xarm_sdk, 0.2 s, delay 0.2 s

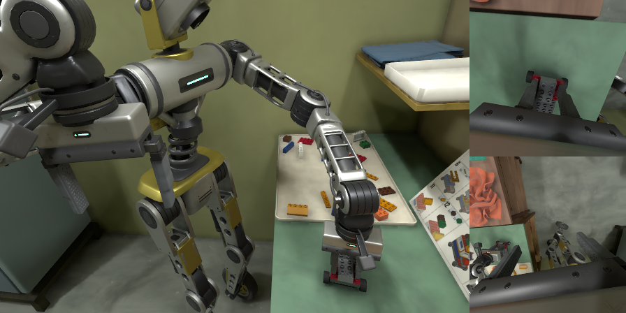R 290 -340 400, 0 0 -100, -81 -59 0, 110. L 511 -27 59, 0 0 -100, -95 -31 0, 39. Base. Camera 587 -455 609, -56 66 -51, 80 60 -10
right.set_servo_cartesian([289.6, -339.9, 400.2, 179.8, -0.1, -54.2])
right.set_gripper_position(850)
left.set_servo_cartesian([511.0, -27.3, 59.5, -180.0, -0.1, -72.1])
left.set_gripper_position(302)
base.move(0.0, 0.0, 0.0)

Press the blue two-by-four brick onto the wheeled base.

right.set_servo_cartesian([289.4, -339.9, 400.2, 179.8, -0.1, -54.2])
left.set_servo_cartesian([489.7, 19.7, 87.8, -179.9, -0.1, -62.6])
